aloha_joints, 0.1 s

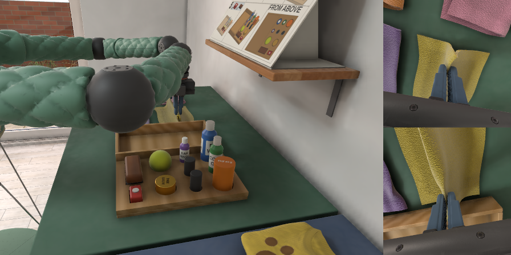R joints 94 26 -93 96 -87 88 -20, 788 18 71, 0 0 -100, 100 0 0, 5. L joints 80 44 -75 103 84 -99 -32, 785 196 71, 0 0 -100, 100 1 0, 5. Torso joints 522. Base. Camera 587 -893 460, 24 86 -44, 97 -25 4
[1.398, 0.768, -1.311, 1.802, 1.468, -1.729, -0.553, 0.04, 1.635, 0.445, -1.624, 1.673, -1.520, 1.532, -0.344, 0.04, 0.522, 0.000, 0.000, 0.000]

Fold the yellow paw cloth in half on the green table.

[1.412, 0.781, -1.295, 1.838, 1.494, -1.754, -0.530, 0.00, 1.653, 0.455, -1.610, 1.710, -1.501, 1.551, -0.317, 0.00, 0.522, 0.000, 0.000, 0.000]
